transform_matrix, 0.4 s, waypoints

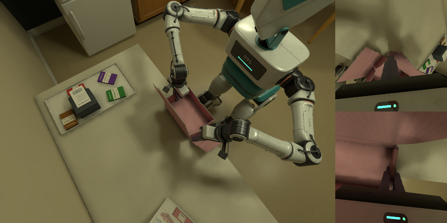R 461 -115 795, 2 1 -100, -1 -100 -1, 9. L 551 153 932, 31 -35 -89, 71 -53 45, 0. Base. Camera 794 265 1808, -22 -31 -92, -83 56 1
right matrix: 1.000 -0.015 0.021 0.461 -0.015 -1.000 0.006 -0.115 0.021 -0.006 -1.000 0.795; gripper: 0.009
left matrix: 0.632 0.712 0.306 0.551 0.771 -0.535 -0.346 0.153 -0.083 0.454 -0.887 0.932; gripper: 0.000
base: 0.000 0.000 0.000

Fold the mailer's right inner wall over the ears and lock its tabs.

right matrix: 1.000 -0.007 0.006 0.458 -0.007 -1.000 -0.004 -0.117 0.006 0.004 -1.000 0.786; gripper: 0.000
left matrix: 0.846 0.500 0.184 0.566 0.516 -0.683 -0.518 0.224 -0.133 0.533 -0.836 0.918
